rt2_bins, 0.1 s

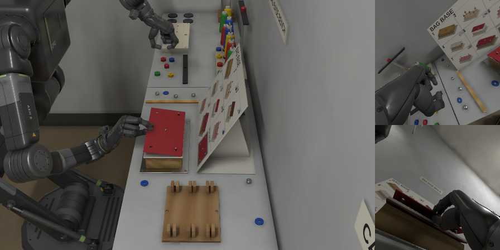R 377 -172 76, 100 -1 -7, 7 -4 100, 0, tips 15 40 123, 23 52 126, 5 53 125, -10 43 56, -22 42 51. L 408 160 194, 1 0 -100, -100 0 -1, 9, tips 18 -30 106, 18 -64 108, 7 -43 74, -10 -41 66, -21 -39 60. Base. Camera 553 -1246 862, -4 81 -58, 100 3 -2

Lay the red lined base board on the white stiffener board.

0 128 128 129 129 141 128 255 127 122 131 129 132 130 128 132 130 128 128 128 128 128 128 128 128 128 128 128 128 217 127 133 130 127 124 128 128 128 128 128 128 128 128 128 128 128 128 128
